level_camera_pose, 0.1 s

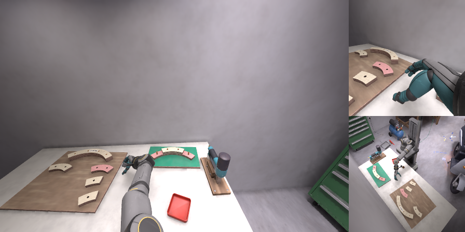R -290 562 476, -66 75 -11, -25 -7 97, 58, tips 13 4 104, 18 75 105, 4 75 105. Base. Camera 670, 0 44 90, 100 0 0
R428640369434575489475493597058t500500500i500500500m500500500 B500500500

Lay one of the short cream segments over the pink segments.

R415641360435575486471493595058i500501500
